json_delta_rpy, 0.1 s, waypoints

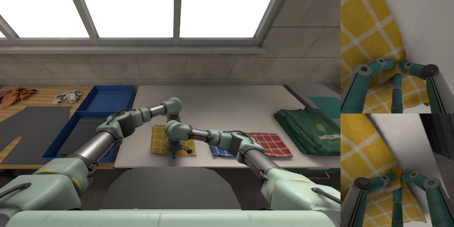R 379 -20 836, -1 0 -100, -49 87 1, 19, tips 0 -15 146, 15 9 146, -17 10 146. L 545 -22 836, 3 0 -100, 100 -2 3, 16, tips 0 14 147, 14 -8 147, -16 -9 147. Base. Head 0 49. Camera 105 -1 1502, 66 0 -75, 0 -100 0

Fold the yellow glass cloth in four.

{"right": {"position": {"x": 0.0, "y": 0.2, "z": -1.3}, "rotation": {"roll": 0.0, "pitch": 0.0, "yaw": 0.1}, "grip": 0.08, "thumb": {"thumb_x": 0.0, "thumb_y": 4.0, "thumb_z": 0.0}, "index": {"index_x": -4.0, "index_y": -3.0, "index_z": 0.0}, "middle": {"middle_x": 2.2, "middle_y": -1.5, "middle_z": 0.0}}, "left": {"position": {"x": -1.7, "y": 0.5, "z": -1.6}, "rotation": {"roll": 0.3, "pitch": -0.1, "yaw": 0.2}, "grip": 0.05, "thumb": {"thumb_x": 0.0, "thumb_y": -6.0, "thumb_z": 0.0}, "index": {"index_x": -4.0, "index_y": 3.0, "index_z": 0.0}, "middle": {"middle_x": 4.0, "middle_y": 3.0, "middle_z": 0.0}}, "base": {"forward": 0.1, "left": -0.3, "turn_left": 0.0}, "head": {"pan": 0.5, "tilt": -0.1}}
